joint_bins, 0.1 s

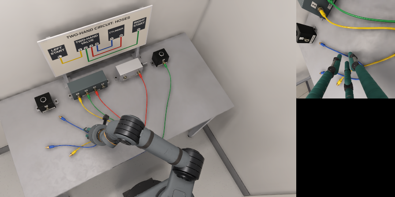R joints 46 -87 56 114 21 -27 -148, 561 185 34, 47 27 -84, 8 -96 -27, 28. Torso joints 817. Camera 175 185 1326, 30 -27 -91, -46 -88 11

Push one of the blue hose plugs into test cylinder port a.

124 132 131 119 132 125 127 56 128
